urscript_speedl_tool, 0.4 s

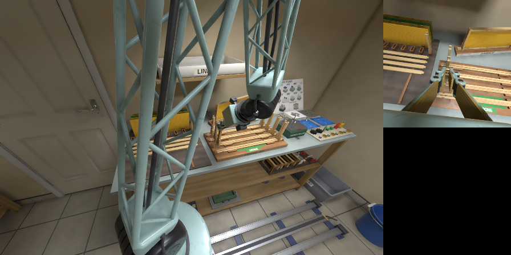R 172 441 591, -17 76 62, 97 0 26, 9. Base. Head -106 37. Camera 629, 0 60 80, 100 0 0

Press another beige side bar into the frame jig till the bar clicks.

speedl(in_tool([-0.014, -0.001, 0.023, 0.00, 0.00, 0.00]), a=5)
rq_move(255)
set_base([0.000, 0.000, 0.000])
set_head([0.00, 0.00])
